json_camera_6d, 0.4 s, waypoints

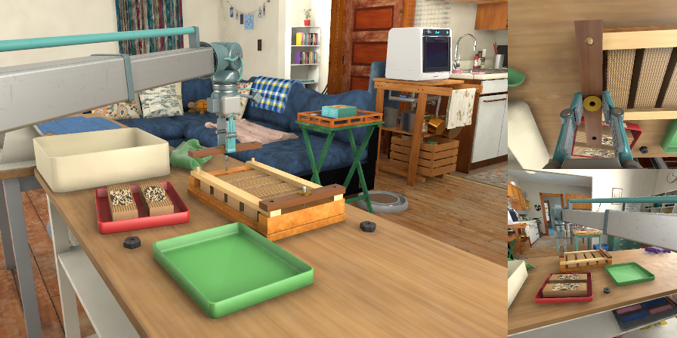R -72 -62 1171, 0 96 27, 55 23 -80, 29. Camera 1179, 0 -96 -27
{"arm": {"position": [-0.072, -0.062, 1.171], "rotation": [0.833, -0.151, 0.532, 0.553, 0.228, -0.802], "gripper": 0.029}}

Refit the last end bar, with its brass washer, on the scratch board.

{"arm": {"position": [-0.073, -0.058, 1.173], "rotation": [0.834, -0.152, 0.531, 0.552, 0.228, -0.802], "gripper": 0.024}}
